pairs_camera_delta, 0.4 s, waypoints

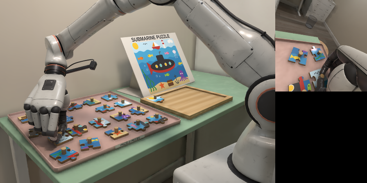R -238 143 765, 0 96 29, -4 29 -96, 0, tips 24 51 154, 26 80 156, 9 62 95, -14 57 85, -30 57 76. Base. Camera 374, -1 -95 -30

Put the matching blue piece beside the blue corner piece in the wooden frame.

position x=+6 y=-29 z=-3 rotation rx=+0.4 ry=-0.1 rz=+0.3 grip=+1 thumb thumb_x=+1 thumb_y=+4 thumb_z=-1 index index_x=+1 index_y=-4 index_z=-2 middle middle_x=+0 middle_y=+1 middle_z=-6 ring ring_x=-1 ring_y=+1 ring_z=-4 little little_x=+0 little_y=+2 little_z=-4 | base forward=+0 left=+0 turn_left=+0.0
